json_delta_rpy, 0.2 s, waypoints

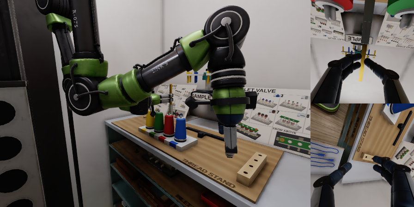R 301 -494 177, 46 13 -88, 76 46 47, 49, tips 0 -34 145, 12 33 147, -12 33 147. L 498 -102 225, 100 -6 2, 6 100 -1, 6, tips 0 13 146, 12 -10 147, -12 -10 146. Base. Camera -43 -630 327, 63 75 -18, 76 -64 -1

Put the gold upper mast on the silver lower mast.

{"right": {"position": {"x": 19.0, "y": 22.5, "z": -6.1}, "rotation": {"roll": 3.3, "pitch": -4.4, "yaw": -11.5}, "grip": 0.33, "thumb": {"thumb_x": 0.0, "thumb_y": 5.5, "thumb_z": -0.5}, "index": {"index_x": 0.0, "index_y": -4.5, "index_z": -0.5}, "middle": {"middle_x": 0.0, "middle_y": -5.0, "middle_z": -0.5}}, "left": {"position": {"x": -1.3, "y": -0.3, "z": 0.4}, "grip": 0.07, "thumb": {"thumb_x": 0.0, "thumb_y": 2.0, "thumb_z": 0.0}, "index": {"index_x": 0.0, "index_y": -2.5, "index_z": 0.0}, "middle": {"middle_x": 0.0, "middle_y": -2.6, "middle_z": 0.1}}}
